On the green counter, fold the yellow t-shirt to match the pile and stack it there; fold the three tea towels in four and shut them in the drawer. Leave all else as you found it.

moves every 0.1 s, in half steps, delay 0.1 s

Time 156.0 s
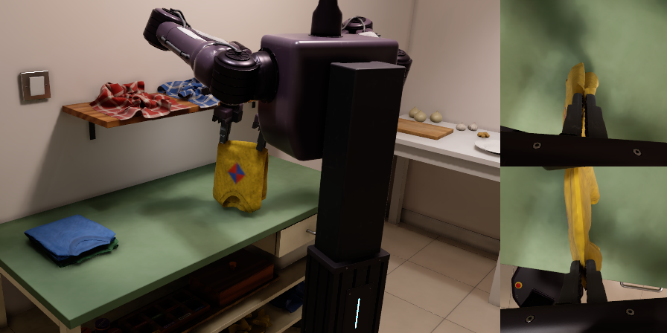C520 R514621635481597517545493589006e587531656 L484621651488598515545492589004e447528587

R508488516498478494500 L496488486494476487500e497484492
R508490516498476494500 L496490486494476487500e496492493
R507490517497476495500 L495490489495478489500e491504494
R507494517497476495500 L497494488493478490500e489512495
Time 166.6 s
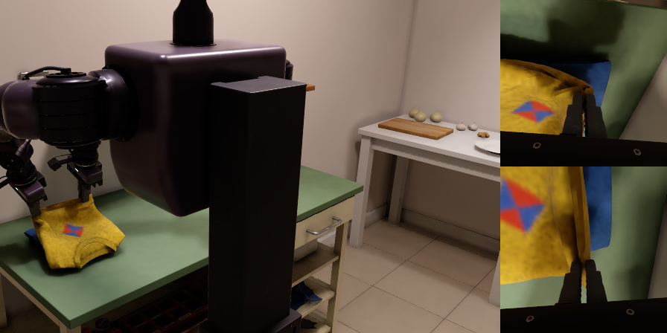C520 R385651590483594528429468563006e463548574 L362651564497590543427469561003e367555466

R487518516 L485518514
R485518514504500502500 L485518514502500503500
R485518514e488540482 L484518515
R485518514 L484518515
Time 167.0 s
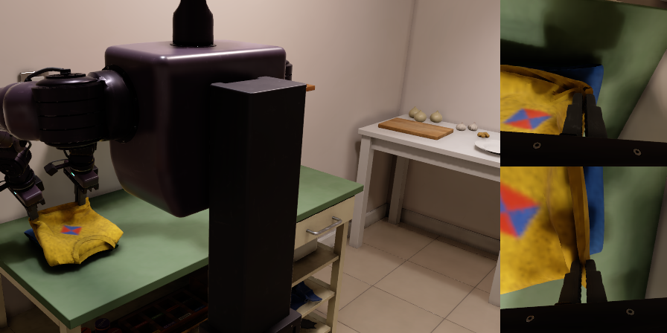C520 R381656593482594530430466563006e459553571 L358656568495590544428467560003e369558470

R487518516501500502500 L485516514504498502500
R485516514504500502500 L486516512
R489514512504500502500 L488514510
R489512509 L488512510502500503500
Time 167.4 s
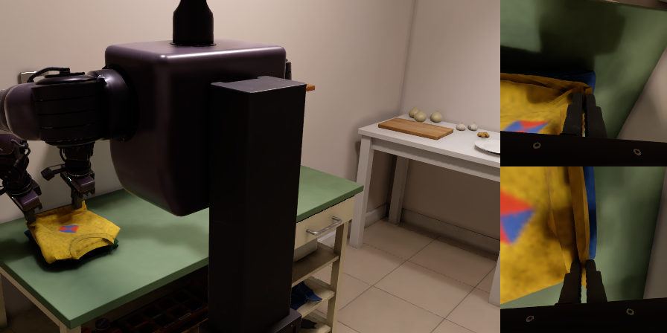C520 R377660597481593531430465562006e457559567 L354660571494589545428465559003e372562474

R492510510502500503500 L491512508
R494510509504500502500 L493510507
R496508508 L493506507
R496506505 L494506506
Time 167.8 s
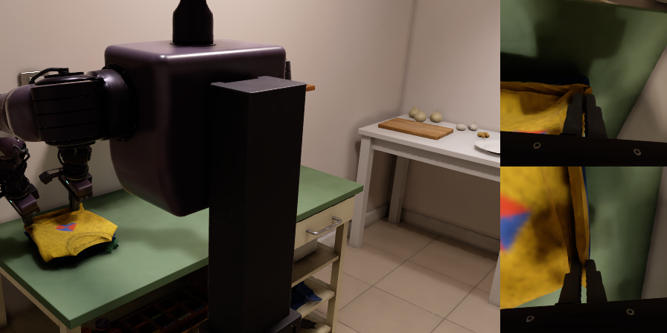C520 R375663599480592533431463562006e454564562 L351663574493589546428464559003e375565477

R499504503 L495506503
R501502502 L499504503
hold
hold
